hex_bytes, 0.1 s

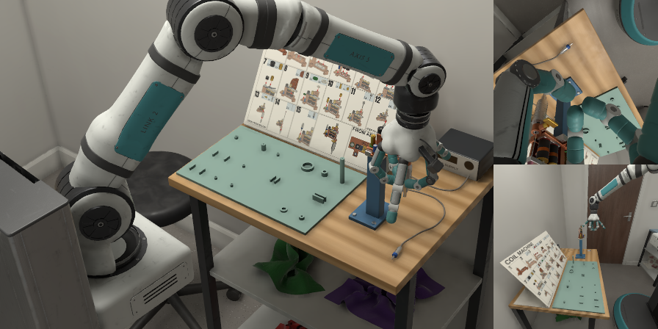R 235 955 1216, -7 100 5, -80 -9 59, 13, tips 0 -14 133, 112 -36 130, 9 11 132, -9 11 132, -113 -37 129. Base. Camera 1162, -4 59 81, 100 6 0

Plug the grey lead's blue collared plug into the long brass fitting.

7FD7F9877800800800EAF800800800800800800800800800800800800800800800800800800
